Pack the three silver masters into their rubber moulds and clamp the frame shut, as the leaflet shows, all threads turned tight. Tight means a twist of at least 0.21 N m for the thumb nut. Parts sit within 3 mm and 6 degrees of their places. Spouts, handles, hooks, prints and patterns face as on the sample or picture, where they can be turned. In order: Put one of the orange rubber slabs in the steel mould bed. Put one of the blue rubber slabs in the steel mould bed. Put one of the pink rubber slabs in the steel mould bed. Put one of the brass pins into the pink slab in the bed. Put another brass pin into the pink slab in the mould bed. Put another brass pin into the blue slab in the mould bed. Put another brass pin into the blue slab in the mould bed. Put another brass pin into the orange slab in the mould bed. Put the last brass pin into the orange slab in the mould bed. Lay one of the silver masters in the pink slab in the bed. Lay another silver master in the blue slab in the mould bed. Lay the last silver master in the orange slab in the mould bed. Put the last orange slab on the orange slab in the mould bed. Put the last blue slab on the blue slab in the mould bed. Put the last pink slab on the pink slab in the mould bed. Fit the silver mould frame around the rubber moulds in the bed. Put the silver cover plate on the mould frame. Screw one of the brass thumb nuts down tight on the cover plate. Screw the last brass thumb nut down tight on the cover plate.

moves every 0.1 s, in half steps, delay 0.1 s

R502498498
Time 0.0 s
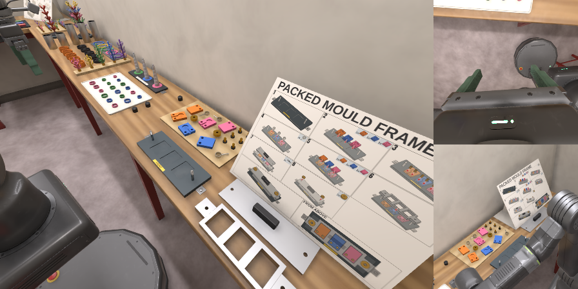C543 R351567406500600500578500438110e372461329

R512500499500502500500
R528500501500504500460
R555498502500506500460
R581498503500510500460
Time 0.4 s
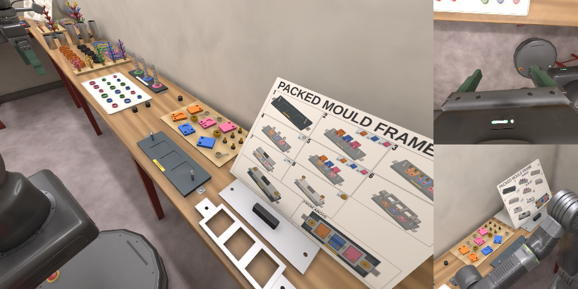C543 R356567406500600500577500436110e373461329

R599500503500512500500
R605500502500512500462
R607500502502514500500
R609502504502514500500
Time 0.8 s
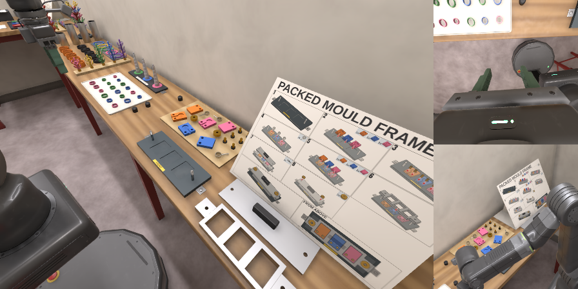C543 R377567407499600500571500429055e379460328

R609504504500514498500
R609506504500514498500
R607508504500514498500
R607510504500512498500
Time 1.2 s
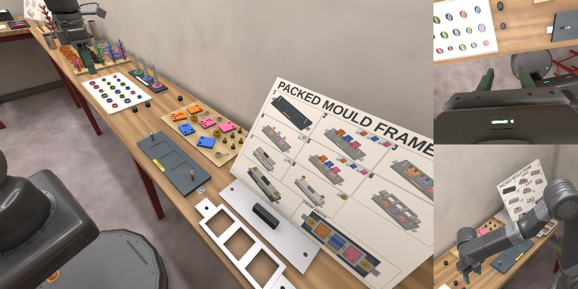C543 R400568408499600500563500422053e385460330

R607514504500512498500
R607518504500514500500
R605520504500514500500
R603526502500514498500
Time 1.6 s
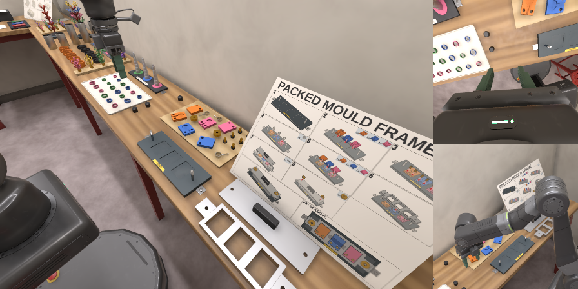C543 R424572409499600500555500416053e393463336

R601532503502512498500
R599538503502512498500
R595548503500512498500
R589556504500512500500
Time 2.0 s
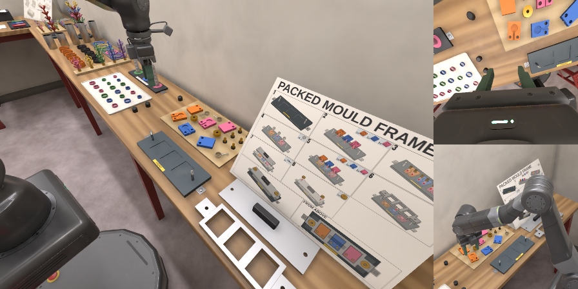C543 R446579411500600500546500411053e403467345

R577566501500510500500
R563574501500508498500
R544572501500506498500
R526566499
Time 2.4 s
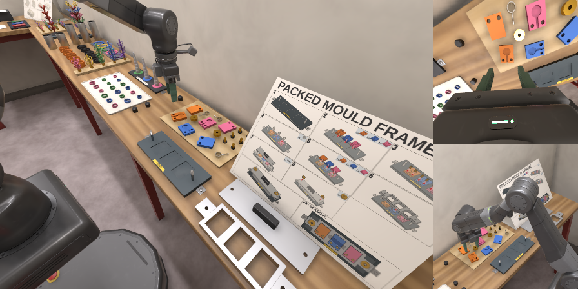C543 R462595411499600499540500408053e415476356

R514556498
R506548499
R502534498
R500516498502502500500
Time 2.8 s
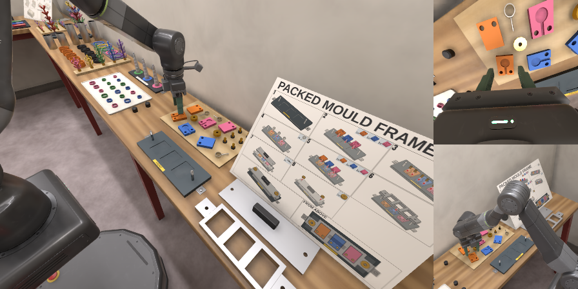C543 R465607412500600499539500408053e420483362

hold
hold
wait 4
R498496496
hold
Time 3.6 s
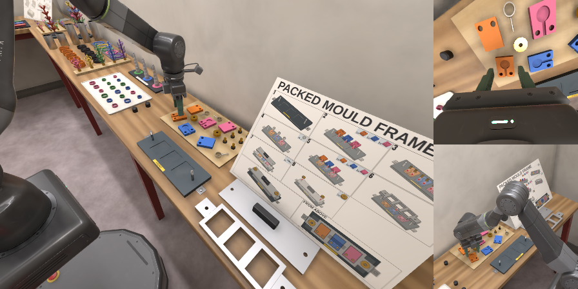C543 R465608411500600500538500408053e421483363

hold
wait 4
R498514500
R494530501500498500500
R496532500
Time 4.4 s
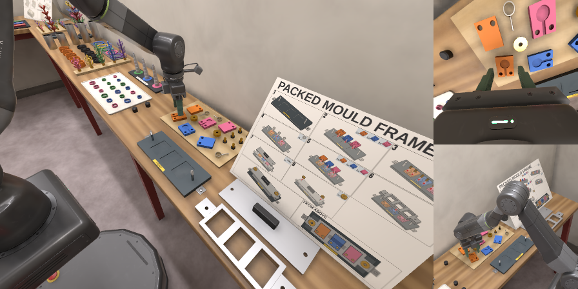C543 R465609411500600500538500408053e421484363

R498526498
R500514498
hold
hold
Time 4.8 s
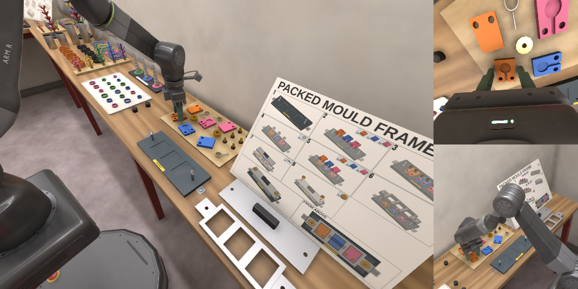C543 R464615412500600500539500408053e422487366

R500500498500500500460
R500500498500500500460
R500498500500500500460
hold
R498500498500500500460
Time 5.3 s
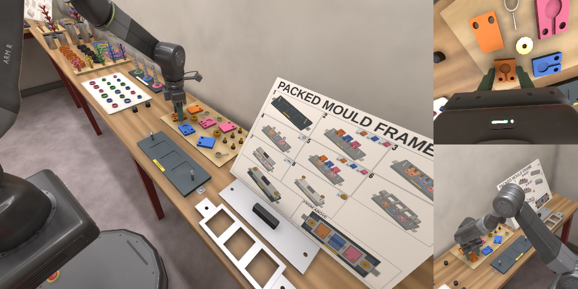C543 R464615412500600500539500408044e422487366

R498500498500500500490
R500498498500500500490
R500498498500500500490
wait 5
R498492498
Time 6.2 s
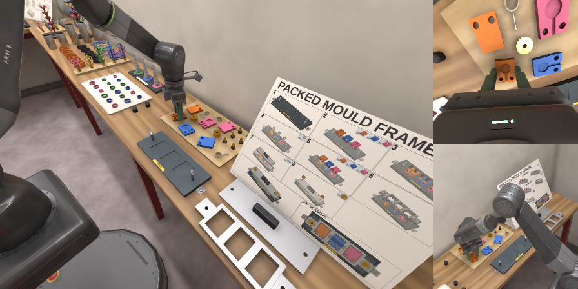C543 R464615412500600500539500408040e422487367

R498482496
R496462486500498500500
R495448472500494500500
R490448445500488500500
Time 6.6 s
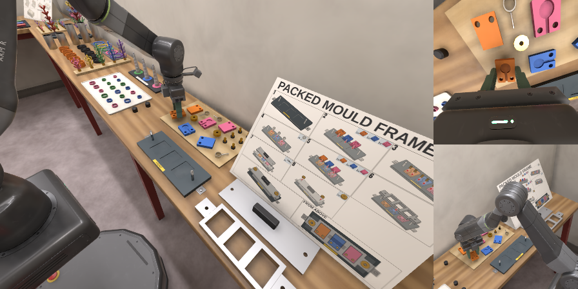C543 R464609410500600500540500409040e421484364

R485460419500482500500
R483476405500478500500
R481488402500478500500
R481496404500478500500
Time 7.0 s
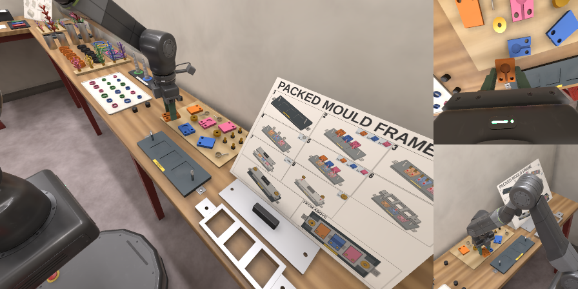C543 R461602393500600500553501415040e417474352

R481500408498480500500
R485504419498482500500
R486506433500484500500
R490506451500488500500
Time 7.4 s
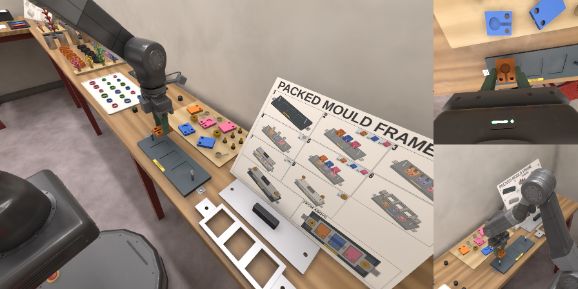C543 R457603374499600500565500424040e415469342

R494506466
R496510480498496500500
R497514488
R497522494
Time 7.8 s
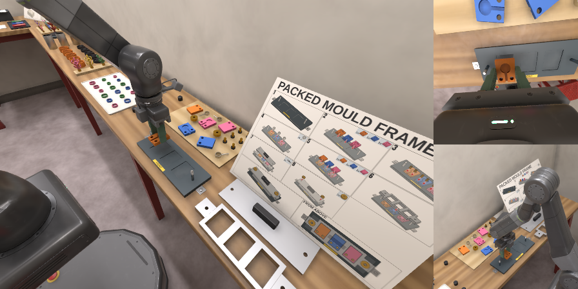C543 R456605367499600500569500427040e416468339

R498528498
R500528500
R500524500
R498514498
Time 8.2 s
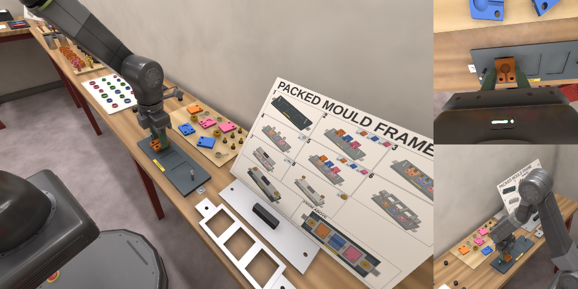C543 R456611367499600499569500427040e419470343

R498506498502500498500
hold
hold
hold
